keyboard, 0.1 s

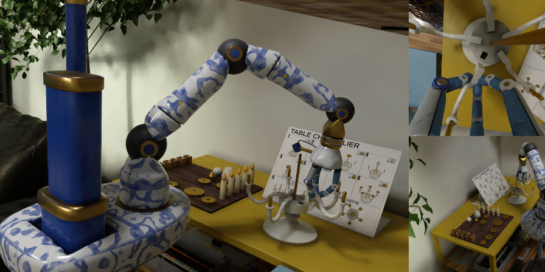R 360 415 1056, -9 99 7, 86 5 51, 8, tips 0 -17 146, 7 6 144, -7 5 143. Base. Camera 582, 2 25 97, 100 -7 0

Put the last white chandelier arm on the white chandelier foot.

> x8
